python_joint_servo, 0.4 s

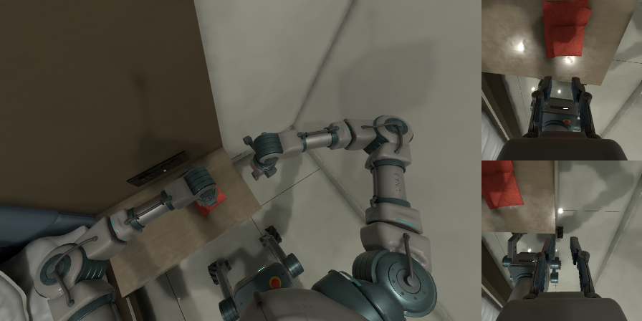R joints 108 53 -86 124 84 -90 66, 478 -199 604, -2 0 -100, 9 -100 -1, 30. L joints 111 19 -94 105 82 -89 92, 497 12 576, -1 6 -100, 8 -99 -6, 36. Torso joints 48. Base. Camera 337 -30 1282, 31 -18 -93, -51 -86 0
right.servo_j([1.892, 0.926, -1.507, 2.166, 1.459, -1.570, 1.147])
right.gripper.move(0.030)
left.servo_j([1.941, 0.327, -1.638, 1.840, 1.433, -1.559, 1.602])
left.gripper.move(0.036)
torso.move(0.048)
base.move(0.000, 0.000, 0.000)

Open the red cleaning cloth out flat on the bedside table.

right.servo_j([1.771, 0.974, -1.592, 2.086, 1.303, -1.430, 1.023])
left.servo_j([1.808, 0.185, -1.726, 1.605, 1.301, -1.458, 1.568])
torso.move(0.049)
